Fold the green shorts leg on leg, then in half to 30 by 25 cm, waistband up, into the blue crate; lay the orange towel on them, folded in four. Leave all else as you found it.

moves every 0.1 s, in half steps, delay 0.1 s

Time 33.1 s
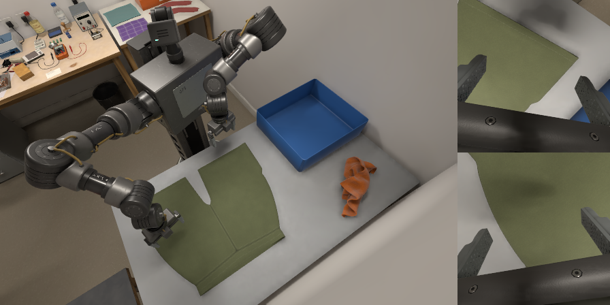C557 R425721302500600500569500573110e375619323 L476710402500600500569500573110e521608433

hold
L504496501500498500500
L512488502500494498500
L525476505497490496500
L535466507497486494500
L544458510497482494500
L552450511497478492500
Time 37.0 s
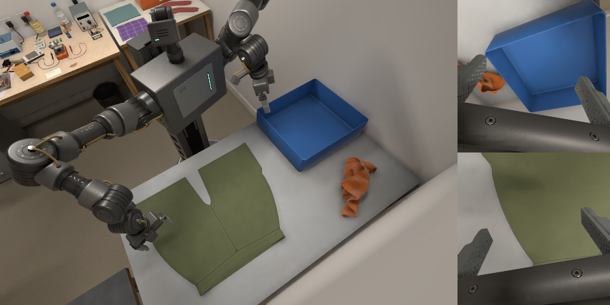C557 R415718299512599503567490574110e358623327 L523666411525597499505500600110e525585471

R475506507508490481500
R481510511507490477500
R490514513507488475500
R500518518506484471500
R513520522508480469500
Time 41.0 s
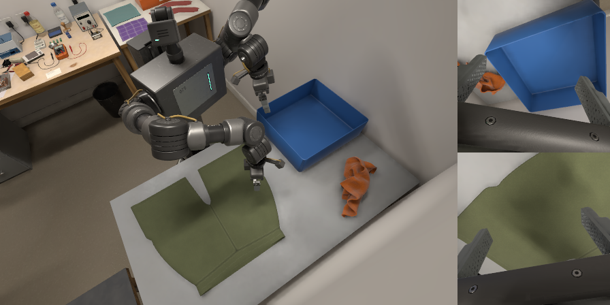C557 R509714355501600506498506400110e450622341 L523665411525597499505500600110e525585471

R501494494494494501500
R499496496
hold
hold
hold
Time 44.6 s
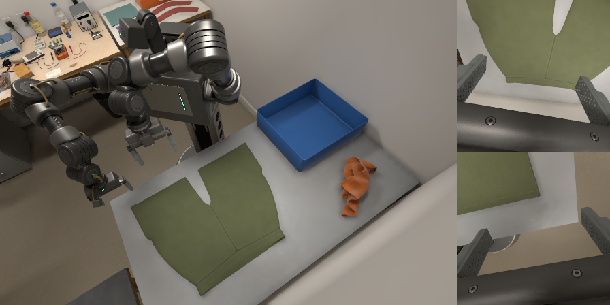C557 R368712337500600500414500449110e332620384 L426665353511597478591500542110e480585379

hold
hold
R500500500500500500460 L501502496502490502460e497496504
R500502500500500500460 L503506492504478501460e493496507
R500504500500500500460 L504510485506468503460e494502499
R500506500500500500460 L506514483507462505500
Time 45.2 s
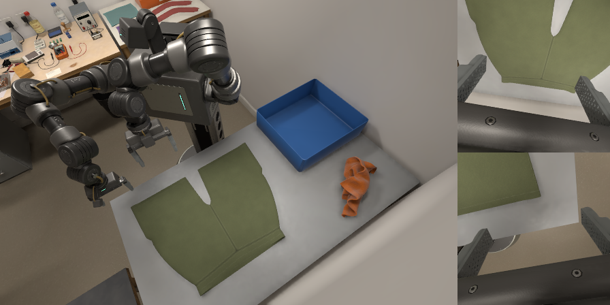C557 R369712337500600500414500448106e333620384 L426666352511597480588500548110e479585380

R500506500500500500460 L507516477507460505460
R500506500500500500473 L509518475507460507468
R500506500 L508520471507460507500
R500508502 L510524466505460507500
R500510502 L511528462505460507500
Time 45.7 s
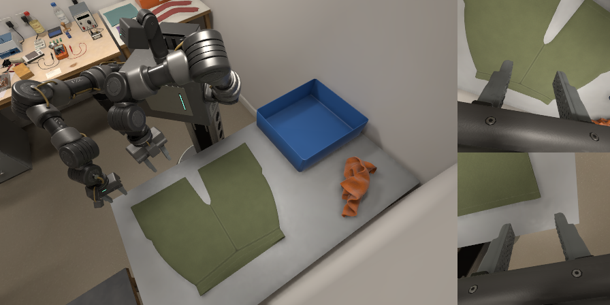C557 R368714337500600500414500448050e332621383 L428670346512599490567500574050e479589374

R500510500 L513530458505460507500
R500510500 L514532456505460507500
R500510500 L516532454503458508500
R500510500 L516534452501460508500
R500510500 L514534452501460510500
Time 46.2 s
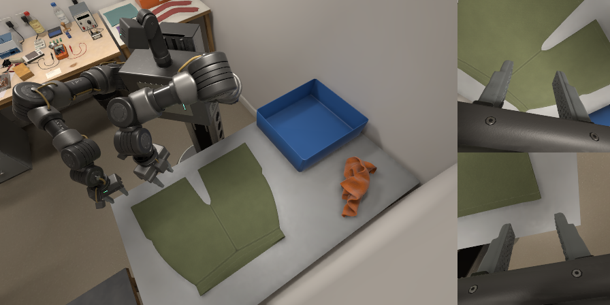C557 R368716337500600500414500448050e332622383 L430677337508600497541499591050e482597364

R500512502 L514534452501460510500
R500512502 L514534454501460510500
R498512500 L514534454499460508500
R498510500 L514534452499460508500
R500510500 L514534454499460508500
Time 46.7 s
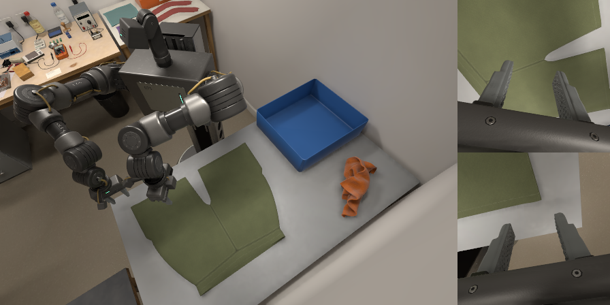C557 R368719337500600500414500448050e332624382 L434685325501600501507499600050e488606356

R500510502 L516534452497460510500
R500512500 L516534452497460510500
R500510500 L516534454497460508500
R500510500 L514534454497460508500
R498512502 L512532452495460509500
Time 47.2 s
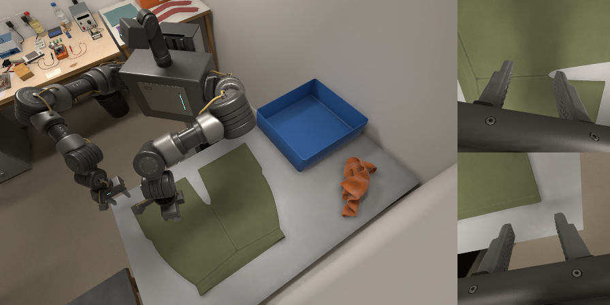C557 R368722337500600500414500448050e331626381 L438695312493600498470499595050e493615350

R498512502 L514532454495460509500
R500512500 L514534454493458507500
R500510500 L514534452493458507500
R500510500 L514534452493460507500
R498510502 L514534452493460507500
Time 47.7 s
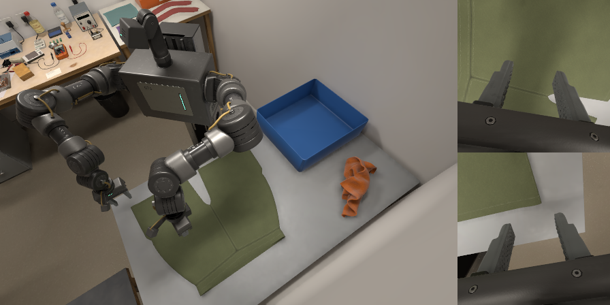C557 R368725337500600500414500448050e331628380 L441703301488599491439500579050e497624345

R500512500 L514534452493460507500
R500512500 L514534452493460507500
R500512500 L516534452491460505500
R498512502 L516534454490460503500
R498510502 L514534454490460503500
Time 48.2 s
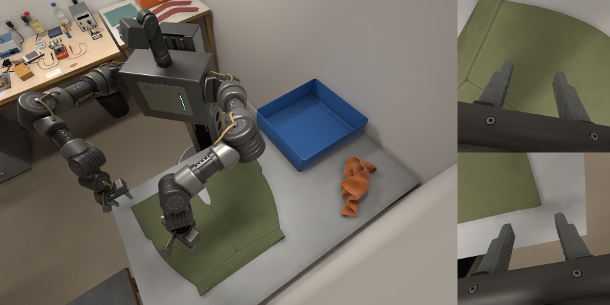C557 R368727337500600500414500448050e331630379 L444711289487597481416499554050e499632342

R498510500 L512532452490460503500
R500510500 L514534452490460503500
R500512500 L514534452490458503500
R500512500 L516534454490460501500
R500512500 L514532454490460501500
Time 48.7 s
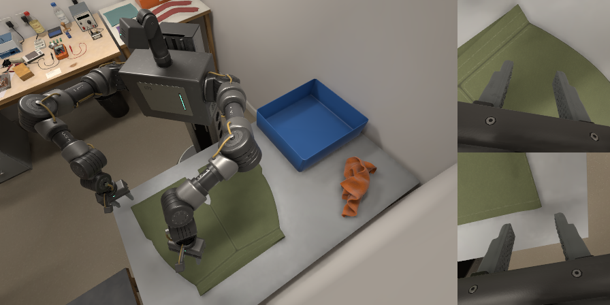C557 R368730337500600500414500448050e331631379 L448720277493595470402500522050e496640339

R500510502 L512530456490460499500
R498508502 L511528460490460499500
R498508500 L509526464490460499500
R498508500 L510522468490460497500
R500506500 L509520473490460497500
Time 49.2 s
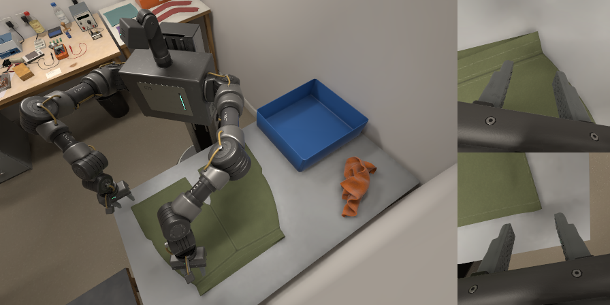C557 R368733337500600500414500448050e331633378 L451727266504592462401500488050e487647336

R500504500 L507516477492460497500
R500504500500502500500 L505514479492460497500
R500504502 L504510483491464495500
R500504502 L502508488493470495500
L503504494496482497500
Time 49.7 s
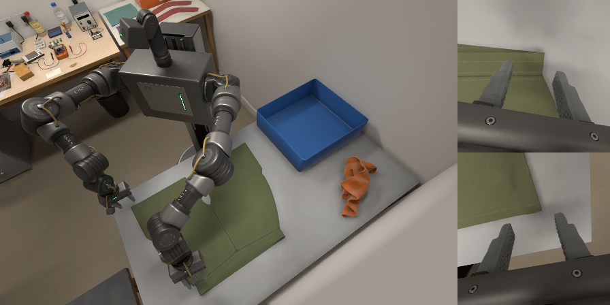C557 R368734337500600500414500449050e331634378 L452732260520589460410500456050e474654336

hold
hold
hold
hold
R502502500 L500502500
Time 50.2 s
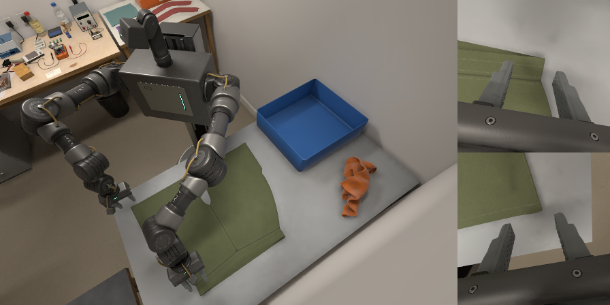C557 R368734337500600500414500449050e331634378 L453732260524588460414500449050e469656336

R504506499 L502506500
R508512501 L504514499
R508516501 L506518499502500502500
R510520501 L508522497
R512522498 L508526497
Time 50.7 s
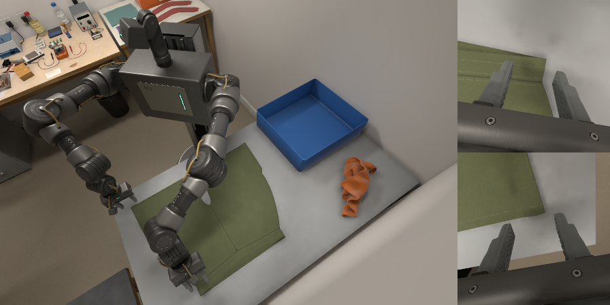C557 R369736338500600500414500449050e331636377 L453734259524588460414500449050e469658336

R514524500 L508528497
R514526500 L510530497502500502500
R512528500 L508532497
R510530499 L506532497
R506530501 L502530500
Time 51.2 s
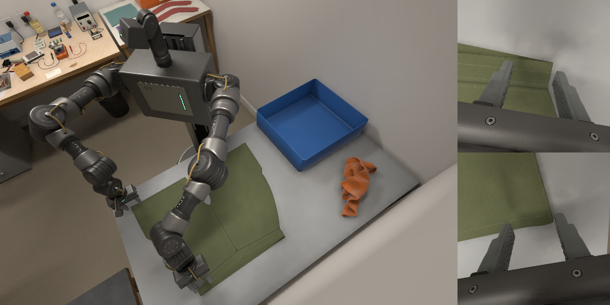C557 R372743337500600500414500449050e334641375 L456741259523589461414500449050e469663335

R504528501 L504528499
R502524500 L502526500502500502500
R500520500 L500522500
R500514500 L498516502
R500512500 L498510500
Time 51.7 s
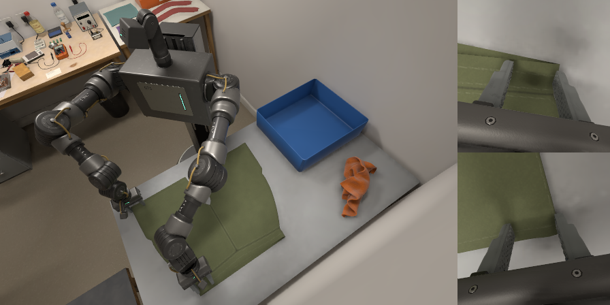C557 R373749337500600500414500449050e335645373 L456748258522590463414500449050e468668336

hold
hold
L500506500
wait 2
R500504500500500500494 L498506500500500500494
hold
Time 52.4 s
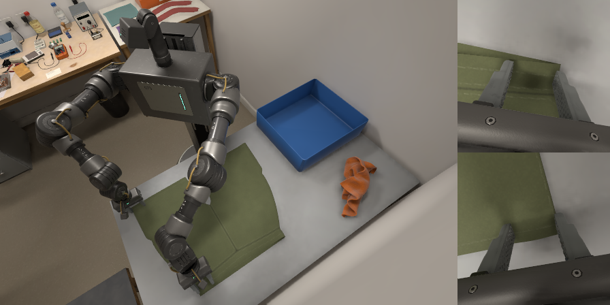C557 R373750337500600500414500449050e335646373 L456749258523590462414500449050e468669336

hold
R498504500500500502497
hold
hold
hold
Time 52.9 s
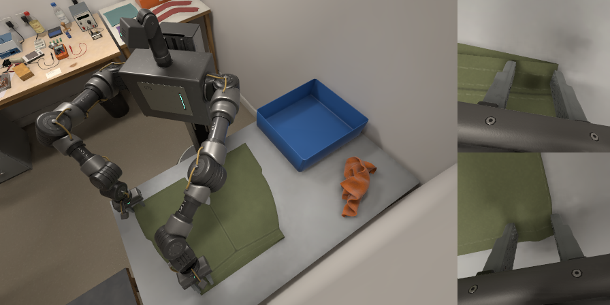C557 R373750337500600500414500449042e335646373 L456749258523590462414500449044e468669336

R498504500500500500496 L500506500500500502494
hold
hold
hold
hold
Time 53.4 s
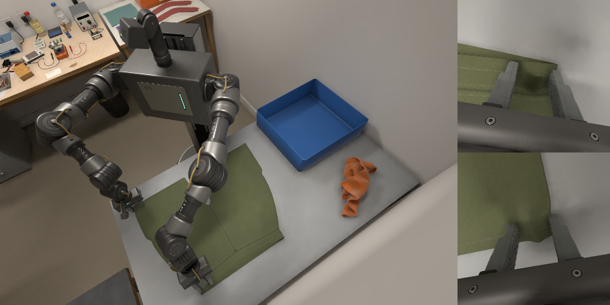C557 R373750337500600500414501449038e335646373 L456749259523590462414500449038e468668336

hold
R498504500500500502494 L498506498502500500494
hold
L498506498500500500497
R496504499500500500500
hold
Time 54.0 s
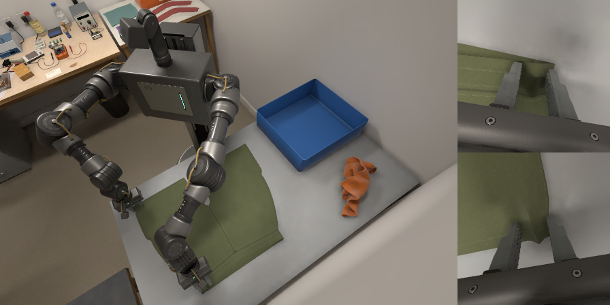C557 R373750337500600500414500449032e335646373 L456749259523590462414501449030e467669336

hold
R498504500
R498504500500500502494 L500506500500500502496
hold
hold
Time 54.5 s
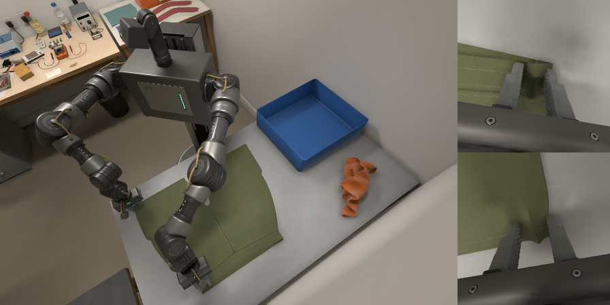C557 R373750337500600500414500449029e335646373 L456749259523590462414500449027e468669336

R498504500500500500497
hold
hold
L498506498500500500497
R496504499500500502496 L498506498500500500494
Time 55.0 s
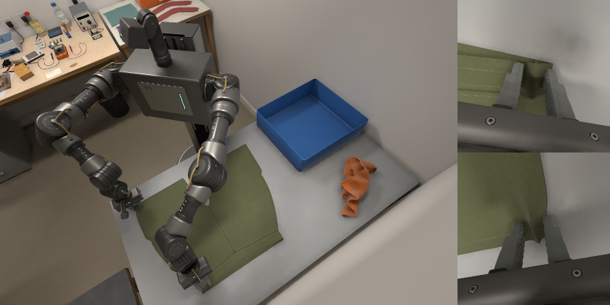C557 R373750337501600500414500449024e335646373 L456749259523590462414500449027e468668336

Re506496499
L500506500502502500497
R498504500
hold
hold
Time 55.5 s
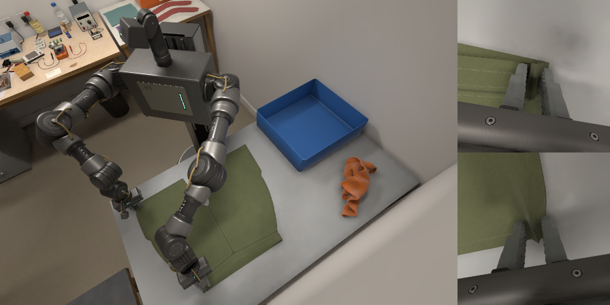C557 R373750337500600500414500449020e336646373 L456749259523590462414500449018e468668336

R498504500500500500494 L500506498500500500496
hold
hold
R498504498500500500497
R498504498500500500494 L500506500500500502494
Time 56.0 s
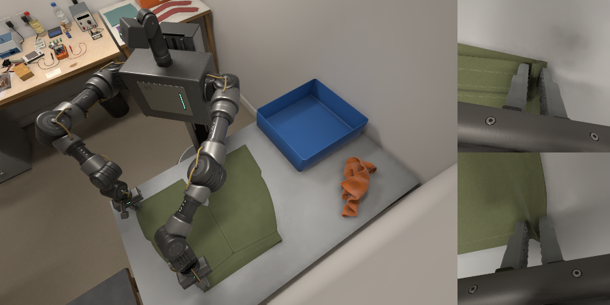C557 R373750338500600500414500449012e335646373 L456749259523590462414500449015e467669336

hold
hold
L500506498
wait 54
R500500500 L502502500
R502496502 L504498501
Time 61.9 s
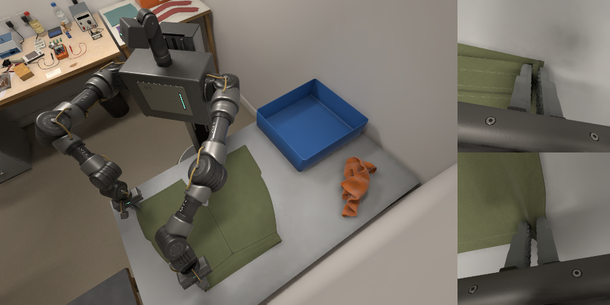C557 R373750337501600500414500449009e335646373 L456749259522590462414500449008e468668336

R507490505 L506492503500500500495
R511482507 L509484507
R513476508 L511480509
R513474508500500502495 L511478509
R511476509 L511480507
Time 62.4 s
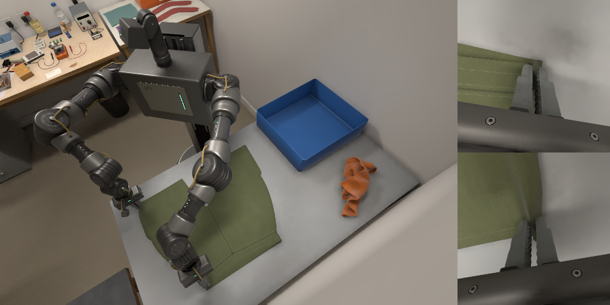C557 R375746339500600500414500449008e336643373 L458746260522590462414500449005e472665335

R511478509 L509480505
R509482507 L509484505
R507488505 L505490505
L503494504
R500498502
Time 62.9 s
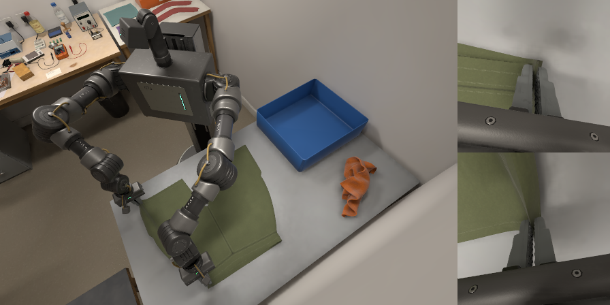C557 R378742340500600500414499449005e337640374 L460742261522590462414500449005e477661335

hold
hold
hold
R504494503 L502498502e498490500
R511488505 L506494503e504488499
R517480510 L509490505
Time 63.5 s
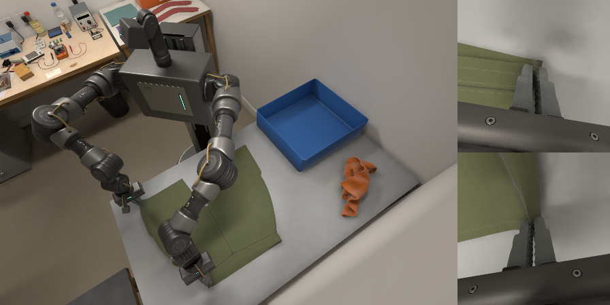C557 R378741340500600500414500449005e337639374 L460742261522590462414500449005e477661335

R522472513 L513488508
R529466518 L517484510
R533460520 L520482512498500498500
R537454523 L520480514
R540450525 L520480514
